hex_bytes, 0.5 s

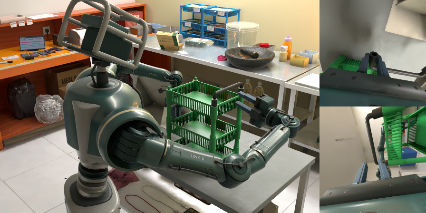R 291 516 1249, -66 -20 72, -12 98 15, 32. L 68 766 1616, 0 100 0, 74 -1 68, 22. Base. Camera 1726, -1 40 92, 100 1 0

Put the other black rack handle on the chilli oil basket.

7747B369A800800800B6780280220C800800800FFF800800800
